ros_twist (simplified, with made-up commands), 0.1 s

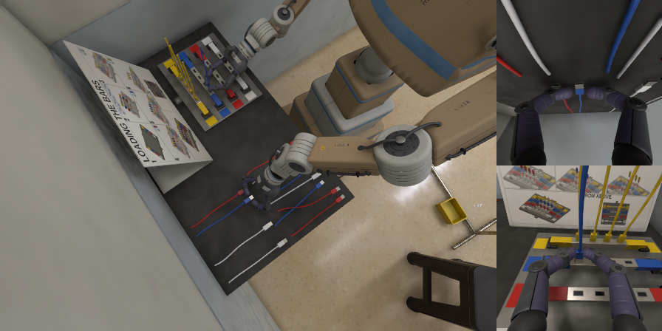R 540 -170 59, 90 16 -41, 18 -98 1, 7, tips 0 -12 145, 0 12 146. L 579 226 5, 54 11 -84, -19 98 0, 19, tips 0 18 130, 0 -18 131. Base. Camera 629 321 860, -11 -22 -97, -91 42 0

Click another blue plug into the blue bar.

right_twist: {linear: {x: -0.003, y: -0.001, z: -0.006}, angular: {x: 0.00, y: 0.00, z: 0.00}}
right_gripper: {position: 0.000}
right_thumb: {thumb_x: 0.000, thumb_y: 0.000, thumb_z: 0.000}
right_index: {index_x: 0.000, index_y: 0.000, index_z: 0.000}
left_twist: {linear: {x: 0.000, y: -0.003, z: -0.008}, angular: {x: 0.00, y: 0.00, z: 0.00}}
left_gripper: {position: 0.019}
left_thumb: {thumb_x: 0.000, thumb_y: 0.000, thumb_z: 0.000}
left_index: {index_x: 0.000, index_y: 0.000, index_z: 0.000}
cmd_vel: {linear: {x: 0.000, y: 0.000}, angular: {z: 0.00}}
